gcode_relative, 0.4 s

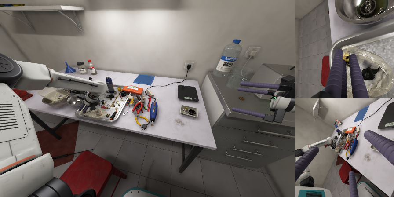R 545 -287 1053, 44 87 -24, 87 -48 -13, 116. L 505 595 776, -30 62 -73, 94 5 -34, 18. Camera 137 19 1313, 74 17 -65, 23 -97 0

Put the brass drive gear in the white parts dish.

T2 G91 G1 X-2.4 Y9.3 Z1.5
